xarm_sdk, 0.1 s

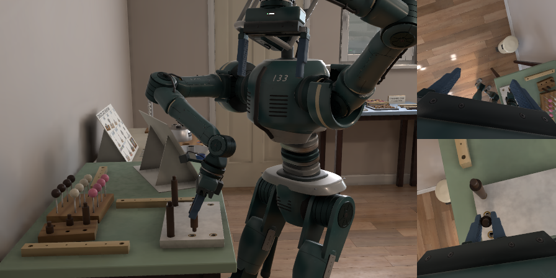R 399 0 94, 33 -23 -92, -58 -81 -1, 21. L 451 352 508, 20 8 -98, 42 -91 1, 110. Base. Camera 1102 1010 567, -59 -78 -21, -80 60 -2
right.set_servo_cartesian([398.8, -0.4, 94.1, -179.6, -23.7, -35.6])
right.set_gripper_position(159)
left.set_servo_cartesian([451.3, 351.6, 508.0, 179.5, -12.3, 25.1])
left.set_gripper_position(850)
base.move(0.0, 0.0, 0.0)

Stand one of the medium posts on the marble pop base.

right.set_servo_cartesian([404.5, -1.5, 91.1, -179.9, -23.7, -35.5])
right.set_gripper_position(105)
left.set_servo_cartesian([451.3, 351.7, 507.9, 179.5, -12.3, 25.1])
base.move(-0.2, 0.0, 0.0)
